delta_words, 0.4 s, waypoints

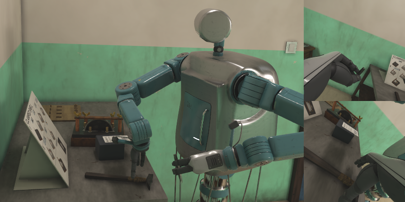R -22 639 1369, -6 100 0, 17 1 99, 96, tips 15 -13 123, 21 106 124, 4 106 125. L 104 456 1018, -60 47 65, 74 -1 68, 2, tips 16 -39 124, 22 -56 126, 4 -56 126. Base. Camera 1535, 2 26 97, 100 -6 0

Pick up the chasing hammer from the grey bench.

R right 5 down 2 ccw 5 tipright 3i500500500m500500500 L right 0 close 2t502478491i498513495m501508496 B500501500
